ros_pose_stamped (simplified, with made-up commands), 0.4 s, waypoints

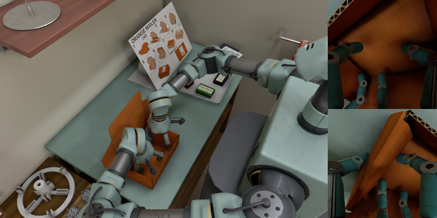R 457 -48 32, 0 3 -100, -5 100 3, 59, tips 0 -37 147, 32 19 147, -33 19 147. L 451 62 29, 2 -27 -96, -2 96 -27, 77, tips 0 46 146, 41 -23 147, -40 -24 147. Base. Camera 137 451 933, 33 -55 -76, -86 -51 -1
right_pose: {position: {x: 0.4567, y: -0.0478, z: 0.0318}, orientation: {x: 0.025, y: -1.000, z: -0.014, w: 0.001}}
right_gripper: {position: 0.0589}
right_thumb: {thumb_x: 0.0000, thumb_y: -0.0374, thumb_z: 0.1471}
right_index: {index_x: 0.0324, index_y: 0.0188, index_z: 0.1466}
right_middle: {middle_x: -0.0325, middle_y: 0.0187, middle_z: 0.1467}
left_pose: {position: {x: 0.4511, y: 0.0616, z: 0.0293}, orientation: {x: -0.013, y: 0.991, z: -0.134, w: 0.007}}
left_gripper: {position: 0.0768}
left_thumb: {thumb_x: 0.0000, thumb_y: 0.0456, thumb_z: 0.1464}
left_index: {index_x: 0.0406, index_y: -0.0232, index_z: 0.1466}
left_middle: {middle_x: -0.0404, middle_y: -0.0237, middle_z: 0.1466}
base: {forward: 0.0000, left: 0.0000, turn_left: 0.000}

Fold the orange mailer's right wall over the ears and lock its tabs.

right_pose: {position: {x: 0.4589, y: -0.0736, z: 0.0202}, orientation: {x: 0.025, y: -1.000, z: -0.001, w: 0.002}}
right_gripper: {position: 0.0571}
right_thumb: {thumb_x: 0.0000, thumb_y: -0.0358, thumb_z: 0.1466}
right_index: {index_x: 0.0330, index_y: 0.0187, index_z: 0.1467}
right_middle: {middle_x: -0.0327, middle_y: 0.0191, middle_z: 0.1468}
left_pose: {position: {x: 0.4512, y: 0.0644, z: 0.0164}, orientation: {x: -0.012, y: 0.988, z: -0.151, w: 0.006}}
left_gripper: {position: 0.0862}
left_thumb: {thumb_x: 0.0000, thumb_y: 0.0595, thumb_z: 0.1470}
left_index: {index_x: 0.0408, index_y: -0.0234, index_z: 0.1466}
left_middle: {middle_x: -0.0401, middle_y: -0.0235, middle_z: 0.1467}
base: {forward: 0.0000, left: 0.0001, turn_left: 0.001}
